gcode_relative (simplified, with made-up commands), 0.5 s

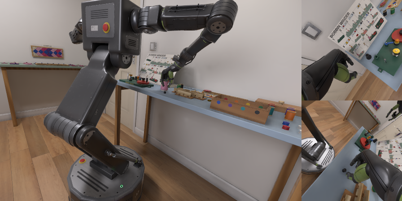R 234 -267 856, 0 0 -100, 15 99 0, 13, tips 15 27 124, 15 66 125, 6 43 74, -10 40 66, -22 39 59. L 443 261 1015, 1 0 -100, -77 64 0, 13, tips 15 -27 124, 15 -67 125, 6 -44 74, -10 -41 66, -21 -40 60. Base. Camera -595 -603 1005, 85 45 -28, 49 -87 9

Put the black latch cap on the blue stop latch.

T1 G91 G1 X-1.2 Y-0.6 Z-19.3 A0.2 B0.3 C2.3 S13.4
T2 G91 G1 X0.4 Y0.0 Z-0.2 A0.0 B0.0 C0.0 S12.5
